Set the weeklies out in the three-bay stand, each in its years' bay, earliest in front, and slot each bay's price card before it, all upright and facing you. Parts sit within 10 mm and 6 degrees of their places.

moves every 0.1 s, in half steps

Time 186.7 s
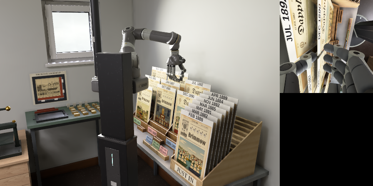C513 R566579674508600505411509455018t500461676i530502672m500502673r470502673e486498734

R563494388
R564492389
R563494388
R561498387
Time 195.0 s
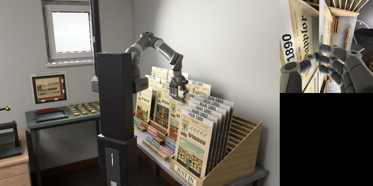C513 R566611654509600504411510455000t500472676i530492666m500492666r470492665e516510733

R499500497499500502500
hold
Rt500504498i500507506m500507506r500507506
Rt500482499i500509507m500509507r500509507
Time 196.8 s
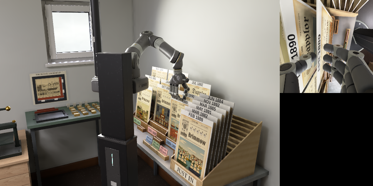C513 R567607654508600504411509455017t500461676i530501673m500501673r470501673e514507732

R511436487e494464486
R523422467
R537416445500500500500
R548420426
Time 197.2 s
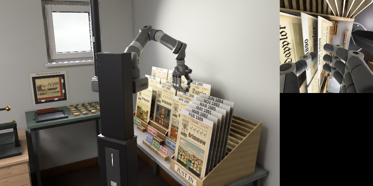C513 R571591647508600504411509455017t500461676i530501673m500501673r470501673e517497726

R555430413
R558440406
R560448402
R562458399
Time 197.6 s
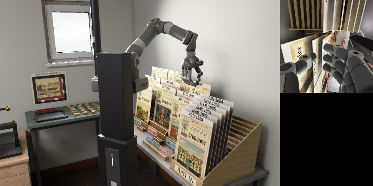C513 R584577627508600504411509455017t500461676i530501673m500501673r470501673e533486708

R563468397
R564478394
R563492393e576512406
R554516397
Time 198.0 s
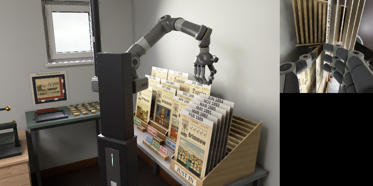C513 R596572606507600505411509455017t500461676i530501673m500501673r470501673e550485687

R546540407
R530558430
R514566453498500499500
R504560479
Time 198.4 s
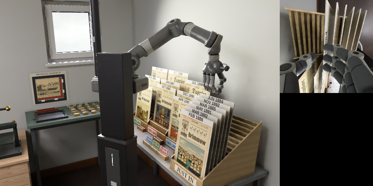C513 R605583587507600505411508455017t500461676i530501673m500501673r470501673e562492672

R498550495
R495538502
R496528500
R499514502
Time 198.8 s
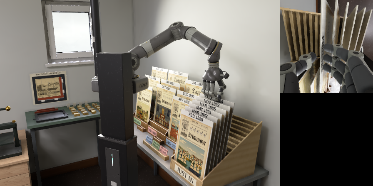C513 R605591586508600504411509455017t500461676i530501673m500501673r470501673e565497671

hold
hold
R498500499
hold
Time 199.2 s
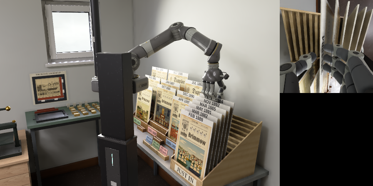C513 R605592586508600504411509455017t500461676i530501673m500501673r470501673e565497672

hold
Rt500515502i500489493m500489493r500489493
Rt500525495i500486492m500486492r500487492
Rt500526494i500488492m500488492r500488492
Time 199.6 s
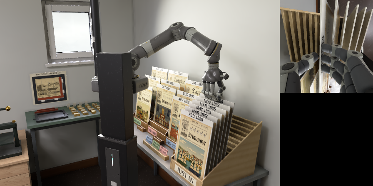C513 R604592586507600504411508455001t500471676i530495669m500495669r470495669e565497672

Rt500527491i500488491m500488491r500488491
Rt500528488i500486490m500486490r500486490
Rt500528487
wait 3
R504480502
